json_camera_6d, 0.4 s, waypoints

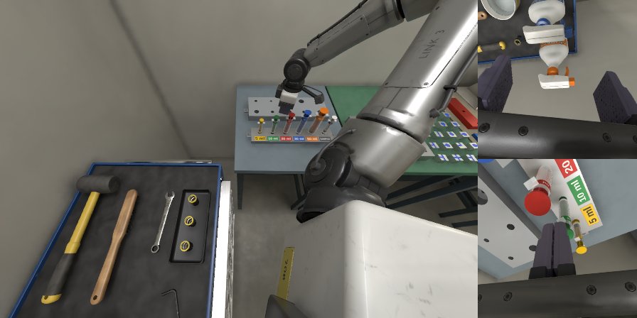R 181 -194 631, 0 51 86, -35 81 -48, 0. L -325 349 -82, 0 51 86, -32 82 -48, 94. Base. Head -71 60. Camera 606, 0 -51 -86
{"right": {"position": [0.181, -0.194, 0.631], "rotation": [0.937, 0.303, -0.176, -0.351, 0.807, -0.476], "gripper": 0.000}, "left": {"position": [-0.325, 0.349, -0.082], "rotation": [0.946, 0.280, -0.164, -0.324, 0.816, -0.478], "gripper": 0.094}, "base": [0.000, 0.000, 0.000], "head": [-1.241, 1.040]}

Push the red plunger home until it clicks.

{"right": {"position": [0.218, -0.188, 0.640], "rotation": [0.936, 0.303, -0.177, -0.351, 0.806, -0.476], "gripper": 0.005}, "left": {"position": [-0.325, 0.350, -0.082], "rotation": [0.946, 0.279, -0.165, -0.324, 0.816, -0.479], "gripper": 0.094}, "base": [0.000, 0.000, 0.000], "head": [-1.239, 1.040]}
